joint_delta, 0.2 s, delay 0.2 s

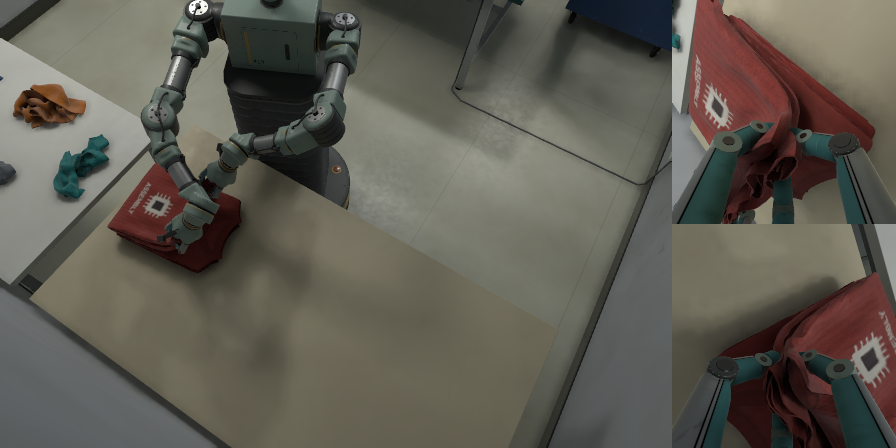R joints 84 12 -100 53 106 -116 -115, 650 -224 121, 7 -49 -87, -96 -26 7, 6, tips 0 -12 144, 9 8 145, -10 2 143. L joints 96 2 -118 97 86 -39 72, 461 -166 121, 14 -50 -86, -70 56 -44, 6, tips 0 10 144, 14 -4 146, -7 -5 144. Torso joints 384. Base. Camera 1220 298 1506, -44 -3 -90, -11 99 2

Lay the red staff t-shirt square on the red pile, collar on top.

R474450498419473516471494t500510495i485489489m516494490 L465529497495479526466494t500490494i480508488m513509491 B500500500
